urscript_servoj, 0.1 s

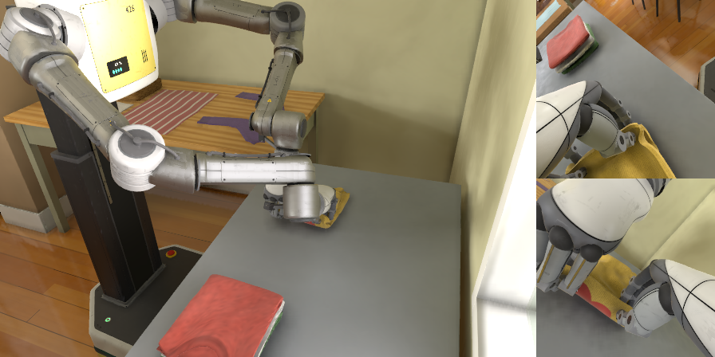R joints 56 25 -61 59 116 -50 -76, 680 -9 35, 0 31 -95, 0 95 31, 5, tips 18 43 131, 24 64 134, 7 65 134, -11 62 132. L joints 77 29 -104 94 79 -37 -6, 567 -8 37, 0 27 -96, 0 96 27, 5, tips 17 -42 133, 24 -63 135, 7 -63 134, -11 -60 132. Torso joints 802. Base. Camera 964 -834 700, -39 76 -53, 90 43 -5
servoj([0.9692, 0.4444, -1.0619, 1.0255, 2.0319, -0.8805, -1.3223]) # right
rq_move(243) # right
set_thumb([0.018, 0.043, 0.131]) # right
set_index([0.024, 0.064, 0.134]) # right
set_middle([0.007, 0.065, 0.134]) # right
set_ring([-0.011, 0.062, 0.132]) # right
servoj([1.3446, 0.4993, -1.8153, 1.6429, 1.3788, -0.6392, -0.1041]) # left
rq_move(243) # left
set_thumb([0.017, -0.042, 0.133]) # left
set_index([0.024, -0.063, 0.135]) # left
set_middle([0.007, -0.063, 0.134]) # left
set_ring([-0.011, -0.060, 0.132]) # left
set_torso([0.802])
set_base([0.000, 0.000, 0.0000])

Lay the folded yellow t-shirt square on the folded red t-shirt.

servoj([0.9894, 0.4776, -1.0828, 1.1026, 2.0115, -0.8607, -1.2437]) # right
rq_move(255) # right
set_thumb([0.017, 0.052, 0.128]) # right
set_index([0.023, 0.059, 0.133]) # right
set_middle([0.007, 0.062, 0.133]) # right
set_ring([-0.011, 0.062, 0.131]) # right
servoj([1.3653, 0.5319, -1.7976, 1.6844, 1.3983, -0.6491, -0.1067]) # left
rq_move(255) # left
set_thumb([0.018, -0.054, 0.129]) # left
set_index([0.023, -0.056, 0.133]) # left
set_middle([0.007, -0.059, 0.133]) # left
set_ring([-0.011, -0.059, 0.131]) # left
set_base([0.000, 0.000, -0.0001])
